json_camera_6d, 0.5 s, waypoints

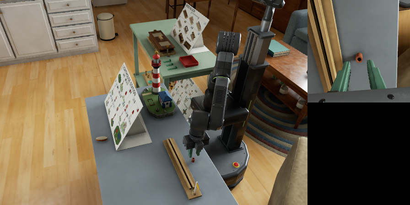R 193 245 1179, 1 77 64, 96 -19 21, 29. Base. Camera 1739, -1 -77 -63
{"arm": {"position": [0.193, 0.245, 1.179], "rotation": [-0.283, -0.610, 0.740, 0.959, -0.186, 0.213], "gripper": 0.029}, "base": [0.000, 0.000, 0.000]}

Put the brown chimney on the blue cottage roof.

{"arm": {"position": [0.193, 0.277, 1.206], "rotation": [-0.275, -0.607, 0.746, 0.962, -0.174, 0.212], "gripper": 0.029}, "base": [0.000, 0.000, 0.000]}
